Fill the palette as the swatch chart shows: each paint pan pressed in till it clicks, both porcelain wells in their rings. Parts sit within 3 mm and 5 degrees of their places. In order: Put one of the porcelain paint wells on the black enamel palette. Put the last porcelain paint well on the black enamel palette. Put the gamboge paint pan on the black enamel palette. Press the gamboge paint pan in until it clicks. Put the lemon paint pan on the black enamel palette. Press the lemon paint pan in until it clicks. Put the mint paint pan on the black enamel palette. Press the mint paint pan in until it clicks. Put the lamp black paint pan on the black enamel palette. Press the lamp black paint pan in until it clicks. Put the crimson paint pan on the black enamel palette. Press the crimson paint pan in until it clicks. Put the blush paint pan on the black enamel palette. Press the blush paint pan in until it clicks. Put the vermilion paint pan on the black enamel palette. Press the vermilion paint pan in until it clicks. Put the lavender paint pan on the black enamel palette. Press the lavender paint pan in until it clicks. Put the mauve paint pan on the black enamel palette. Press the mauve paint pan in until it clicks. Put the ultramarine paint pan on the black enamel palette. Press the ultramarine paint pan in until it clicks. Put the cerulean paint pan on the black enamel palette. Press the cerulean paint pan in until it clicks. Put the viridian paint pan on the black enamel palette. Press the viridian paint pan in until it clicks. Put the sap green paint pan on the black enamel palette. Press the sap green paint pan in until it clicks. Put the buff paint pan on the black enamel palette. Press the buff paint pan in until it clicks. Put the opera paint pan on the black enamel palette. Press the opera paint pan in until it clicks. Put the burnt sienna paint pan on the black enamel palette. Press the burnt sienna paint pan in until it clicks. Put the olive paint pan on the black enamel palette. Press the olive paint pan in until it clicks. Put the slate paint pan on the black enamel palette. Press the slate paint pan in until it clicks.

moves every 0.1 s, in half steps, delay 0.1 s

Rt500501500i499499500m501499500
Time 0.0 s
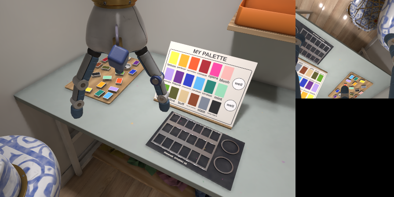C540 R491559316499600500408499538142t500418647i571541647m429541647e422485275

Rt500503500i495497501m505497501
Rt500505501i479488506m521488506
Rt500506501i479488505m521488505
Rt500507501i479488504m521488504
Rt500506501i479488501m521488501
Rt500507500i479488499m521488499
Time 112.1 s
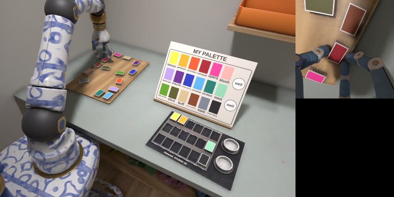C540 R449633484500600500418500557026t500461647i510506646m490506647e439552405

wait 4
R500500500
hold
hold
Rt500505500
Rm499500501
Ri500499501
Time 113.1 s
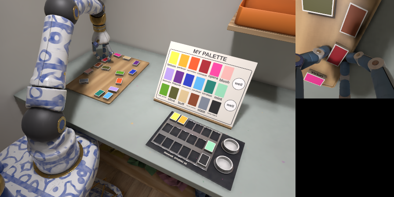C540 R449633484500600500418500557024t500463647i510506646m490506646e439552405

Rt500505500
hold
Rt500506499i501500500
Rt500506498m498500500
hold
Rt500506498
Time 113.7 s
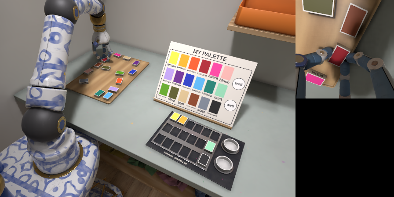C540 R449633484500600500418500557021t500467647i510506647m490506647e439551405

hold
hold
R500486500
R501472498
R506466485t500502500
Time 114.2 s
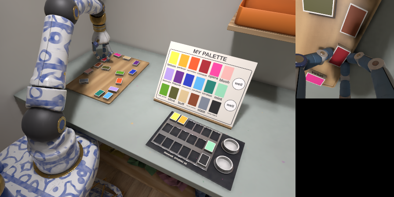C540 R449632484500600500418500557022t500469647i510507647m489507647e439551405

R511472470t500503500m499499500
R519480449
R524486432499500502500t500504500
R532490420t500505499
R537496417500498500500
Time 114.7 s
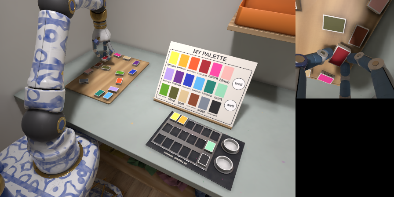C540 R453626474500600501418500557022t500468647i510508647m489508647e440543396

R540498416
R542498416
R546498416
R548500416
R551500419
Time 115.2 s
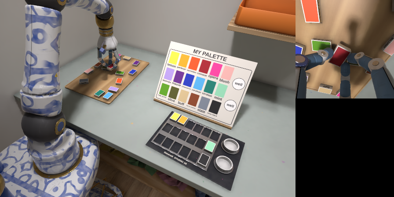C540 R463625452500600501417499556022t500469647i510508647m489508647e441533378

R553498420499500502500
R557498421
R559498420
R561500420498498499500
R565500421
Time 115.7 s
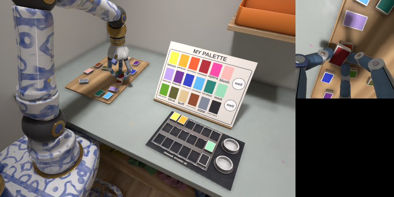C540 R479625429499600502417498556022t500469647i510508647m489508647e442528363

R567500424
R569498422
R571498423
R575500424
R579500425
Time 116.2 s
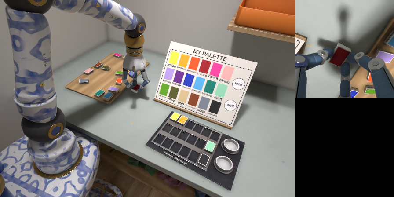C540 R495625410498600502417498555022t500469647i510508647m489508647e443528358

R581500426
R582500426500498500500
R584498429
R588500428
R590500431
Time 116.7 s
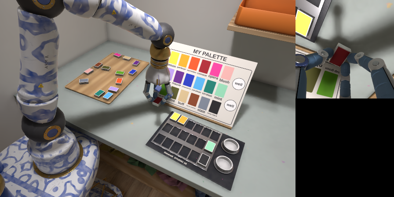C540 R516625391498600503416496554022t500469647i510508647m489508647e450529359

R592500429
R593502432
R587506438
R578510448e559530511
R560514459
